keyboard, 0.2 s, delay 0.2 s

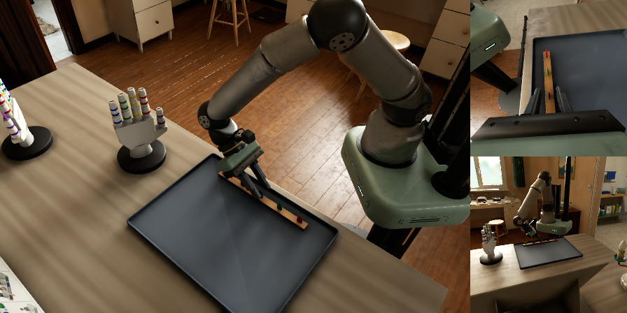R 70 697 575, 54 71 -46, -65 0 -76, 30. Base. Camera 743, 0 71 70, 100 -1 0

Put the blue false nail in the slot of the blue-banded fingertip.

> f1
